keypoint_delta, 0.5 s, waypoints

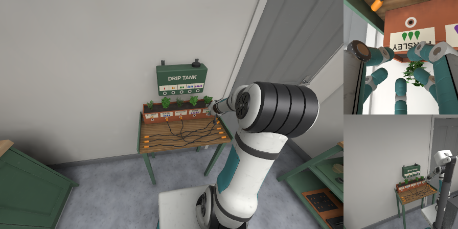R 319 568 665, 18 68 71, -47 -57 67, 40, tips 0 -28 146, 27 -9 146, 16 22 146, -16 22 147, -26 -9 146. Base. Camera 732, 0 68 73, 100 0 0

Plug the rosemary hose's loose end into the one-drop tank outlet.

R524500503530500482531501496t500500500i501500500m500500500r500499500l500500500 B500500500
